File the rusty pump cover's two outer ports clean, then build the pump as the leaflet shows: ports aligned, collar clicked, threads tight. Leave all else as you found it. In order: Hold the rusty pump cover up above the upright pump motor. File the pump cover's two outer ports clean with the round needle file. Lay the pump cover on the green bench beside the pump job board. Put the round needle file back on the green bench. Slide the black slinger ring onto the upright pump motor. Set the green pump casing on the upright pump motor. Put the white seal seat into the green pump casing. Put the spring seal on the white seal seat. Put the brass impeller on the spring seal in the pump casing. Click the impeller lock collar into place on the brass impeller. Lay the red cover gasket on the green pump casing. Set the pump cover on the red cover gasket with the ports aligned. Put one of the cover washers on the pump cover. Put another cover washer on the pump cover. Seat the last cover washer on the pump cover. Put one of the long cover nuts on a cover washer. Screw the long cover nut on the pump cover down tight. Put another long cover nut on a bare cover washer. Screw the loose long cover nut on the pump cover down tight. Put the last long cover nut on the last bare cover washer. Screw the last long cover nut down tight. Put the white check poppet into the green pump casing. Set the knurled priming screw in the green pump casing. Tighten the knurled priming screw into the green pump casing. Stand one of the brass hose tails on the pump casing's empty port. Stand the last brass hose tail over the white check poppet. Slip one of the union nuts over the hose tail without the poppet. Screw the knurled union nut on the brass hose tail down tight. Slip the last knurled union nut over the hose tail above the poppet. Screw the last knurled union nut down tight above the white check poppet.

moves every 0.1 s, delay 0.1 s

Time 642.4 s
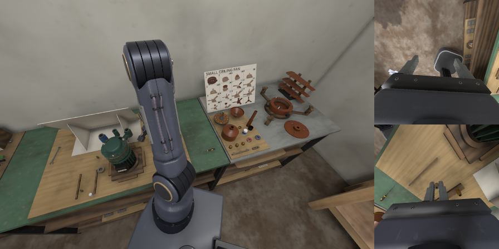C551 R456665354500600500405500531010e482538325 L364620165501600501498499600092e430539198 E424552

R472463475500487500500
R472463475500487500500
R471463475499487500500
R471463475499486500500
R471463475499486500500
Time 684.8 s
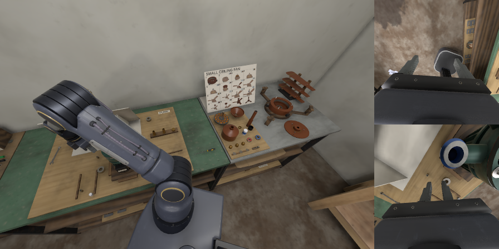C551 R375667341500600503587501450025e430562313 L364620165501600501498499600092e431538198 E424552

R482534508498492500500
R488523505499494500500
R494512503
R498503501500499501500
hold
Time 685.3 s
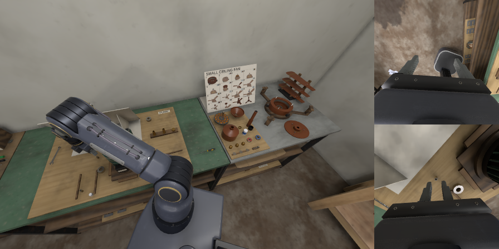C551 R368681344500600500592500460025e423573317 L364620165501600501498499600092e431538198 E424552

hold
R502510500
R502521500
R502523500
R501519500
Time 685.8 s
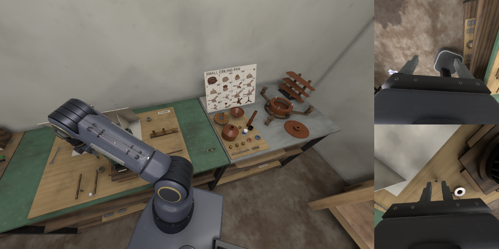C551 R368688344500600500592500460025e421577318 L364620165501600501498499600092e431538198 E424552

R501515499
R501512499
R501507500
hold
hold
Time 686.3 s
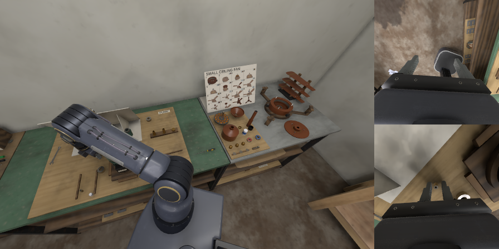C551 R368693344500600500592500460025e420581319 L364620165501600501498499600092e431538198 E424552

R501499499500500500475
hold
hold
R501499500
hold
hold
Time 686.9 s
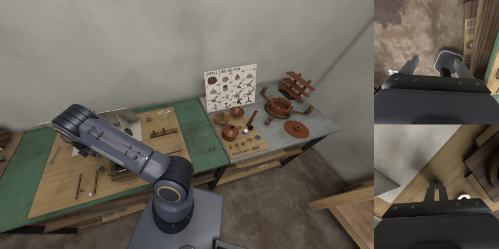C551 R368693344500600500592500460009e420581319 L364620165501600501498499600092e431538198 E424552

hold
hold
R502486500
R503472500
R506458500
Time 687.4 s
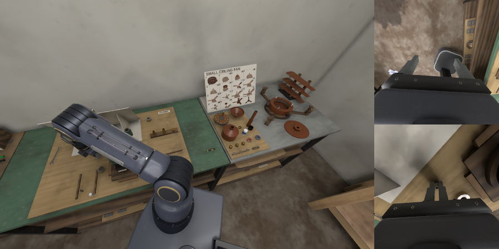C551 R369688344500600500592500460009e422577318 L364620165501600501498499600092e431538198 E424552

R510450500
R513445500
R516444501500501500500
R519445501
R522448501500501499500
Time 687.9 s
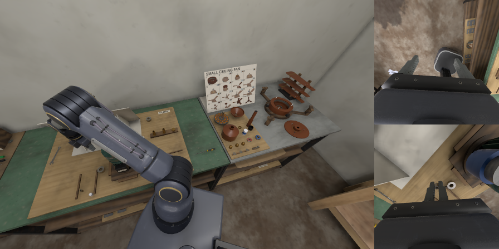C551 R374663345499600500591501459009e435558315 L364620165501600501498499600092e431538198 E424552

R526449501500501499500
R531452501
R539460501500501499500
R546471502500502499500
R551483502500502500500
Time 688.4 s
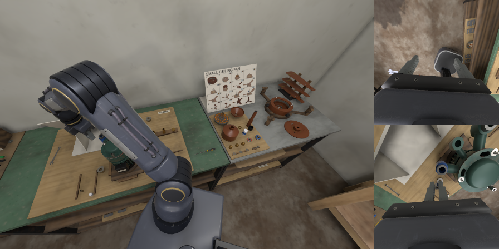C551 R391639345500600500590500457009e455542314 L364620165501600501498499600092e431538198 E424552

R555492503500502500500
R555496503499502499500
R551497502499502499500
R543498501500502499500
R531498501
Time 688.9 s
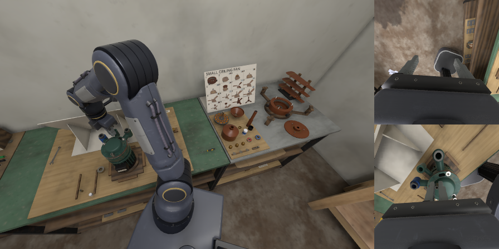C551 R418635346500600500589500454009e479535315 L364620165501600501498499600092e431539198 E424552

R516499501
R505499500
hold
hold
hold
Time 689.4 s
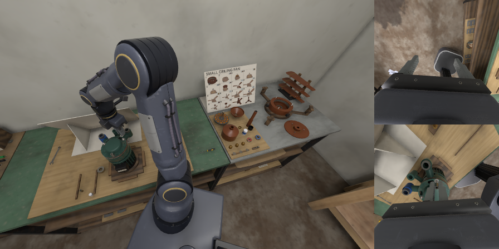C551 R424635347501600500588499453009e482535316 L364620165501600501498499600092e431539198 E424552

hold
R500508498
R499515496
R499514497
R500510498
R501507499
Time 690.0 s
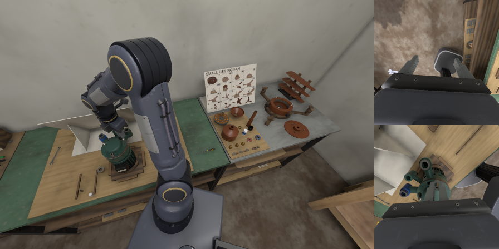C551 R423640346501600500588499453009e479535316 L364620165501600501498499600092e431539198 E424552

R501505500
R501503500
hold
hold
R501499500500501500510
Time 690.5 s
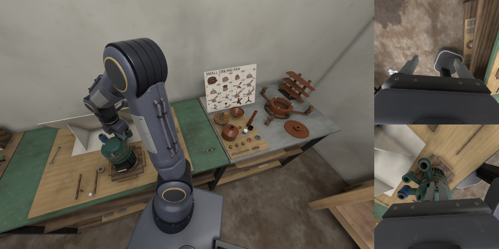C551 R423642346501600500588499453009e477536316 L364620165501600501498499600092e431539198 E424552

R501499500500500500507
hold
hold
R501499499500500501500
R501499499497500504500
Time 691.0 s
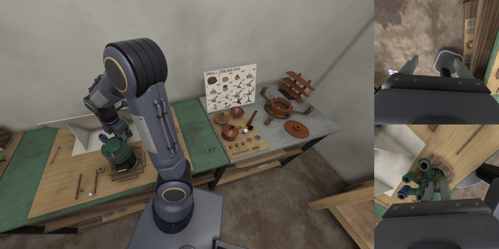C551 R423642346500600500588500453016e478535316 L364620165501600501498499600092e431539198 E424552

R501498498494500506500
R501498498492501508500
R501498498492497508500
R501499498497479507500
R501499499502460507500
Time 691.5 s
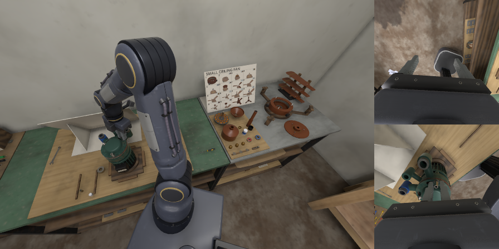C551 R423642345489599488593506464016e482536318 L364620165501600501498499600092e430539198 E424552

R501499499505451507500
R501499500506450507500
R501500499507449506500
R501500499507449506500
R501499499506448507500
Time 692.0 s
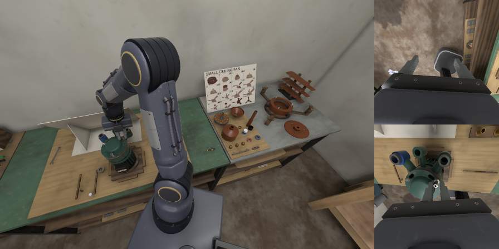C551 R423642345488599488583517553016e484536320 L364620165501600501498499600092e431539198 E424552

R501499500506449507500
R501499500506450506500
R501500500506450506500
R501500500506450507500
R501499499506450507500
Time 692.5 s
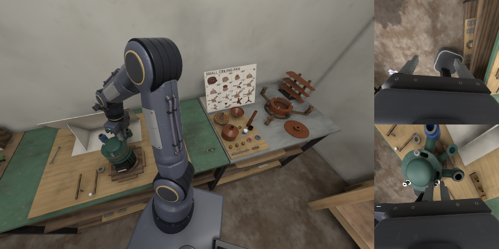C551 R423642345488598487504513599016e485537321 L364620165501600501498499600092e431539198 E424552

R501499499507449507500
R501499500507449506500
R501499500507449506500
R500499500506449507500
R501500499506450507500
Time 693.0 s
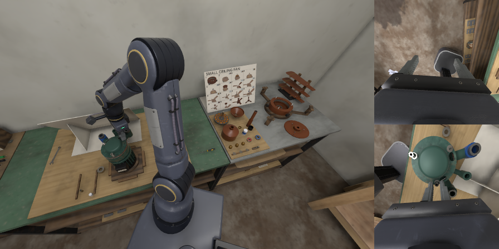C551 R423641345488598487421498561016e486537322 L364620165501600501498499600092e431539198 E424552

R501500499506450506500
R501499499506449507500
R501499500506449507500
R501499500507449507500
R501499500506452506500
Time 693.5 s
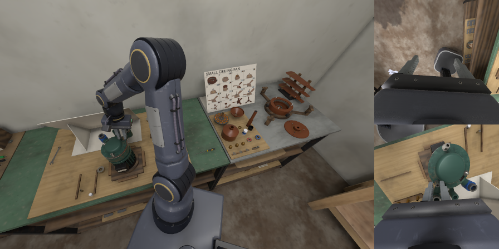C551 R423641345488598487405485472016e486537323 L364620165501600501498499600092e431539198 E424552

R501499499504470504500
hold
hold
R501500500500500500484
hold
hold
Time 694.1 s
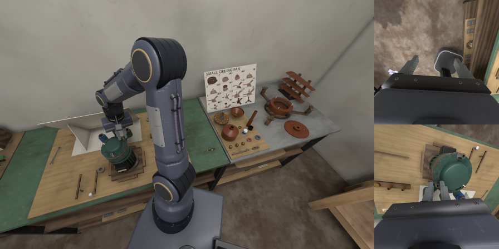C551 R423642345488598488417483447016e487537323 L364620165501600501498499600092e431539198 E424552

R501499499
hold
hold
R503499500499504500500
R503499500497523497500
R503499500495543494500
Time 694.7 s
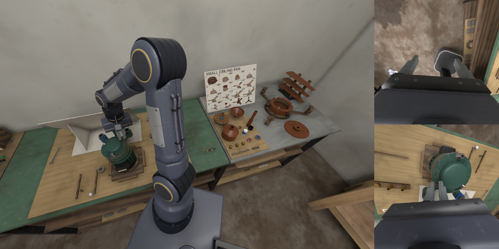C551 R423642345488598488414483452010e487537323 L364620165501600501498499600092e431538198 E424552

R503499500493553493500
R503499500493554494500
R503499501493554493500
R503500501493555493500
R503500501493556492500
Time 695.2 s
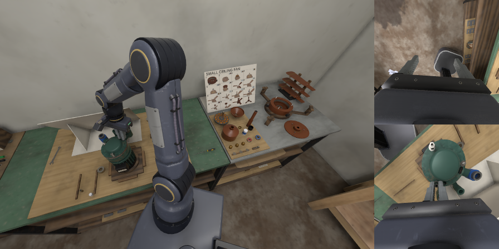C551 R423641345487598487416496554009e486537322 L364620165501600501498499600092e431538198 E424552

R503500501493555492500
R503500500493556492500
R503500500493556492500
R503500500493556492500
R503500500492555492500
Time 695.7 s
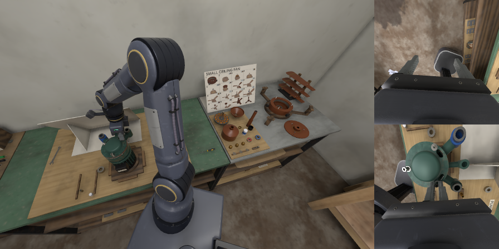C551 R423641345487599489501512599010e485537321 L364620165501600501498499600092e431538198 E424552

R503500500492556493500
R503500500492556493500
R503500500492556493500
R503500500492555492500
R503500500492555492500
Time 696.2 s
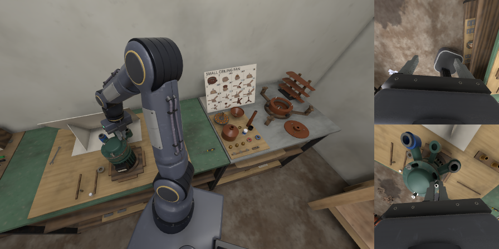C551 R423641345488599488585517550010e484536320 L364620165501600501498499600092e431539198 E424552

R503500500492556493500
R503500500493555493500
R503500500493556493500
R503500500493555493500
R503500500493555493500e494498494
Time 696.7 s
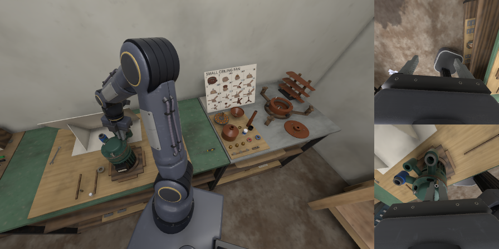C551 R423641345488598487592507462009e483536319 L364620165501600501498499600092e431538198 E424552

R503500500493556492500
R503500500494555492500
R503500500493555492500
R503500500492556492500
R503500500492556492500
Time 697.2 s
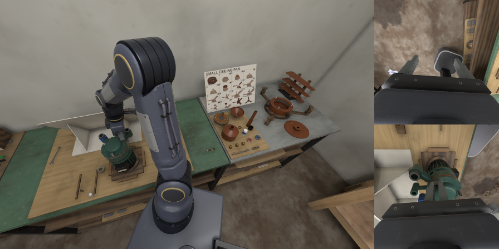C551 R423641345487598488507489401010e481535316 L364620165501600501498499600092e431539198 E424552

R503500500493553493500
R503500500496533495500
R503500500498513497500
hold
hold
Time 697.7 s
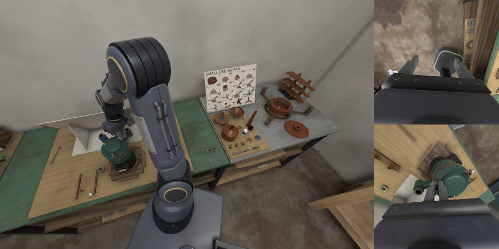C551 R423641345488599488458484411010e479535315 L364620165501600501498499600092e431539198 E424552

R503500500499500500510
R503500500499500500506
hold
hold
hold
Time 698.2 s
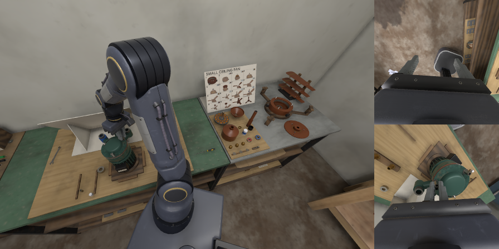C551 R423642345488598487458484411016e479535315 L364620165501600501498499600092e431539198 E424552

hold
R500499500501497500500
R500499500503478503500
R501499499505458506500
R502500500506449507500
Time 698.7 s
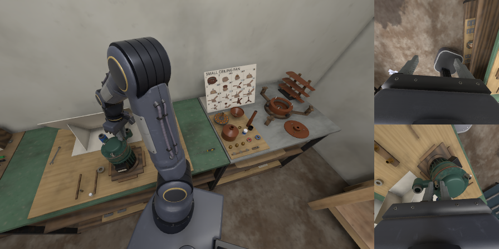C551 R423642345488598487489486402016e480535316 L364620165501600501498499600092e431539198 E424552

R501500500506448507500
R501499500507446507500
R501499499507447507500
R501499499507446507500
R501499500507445507500
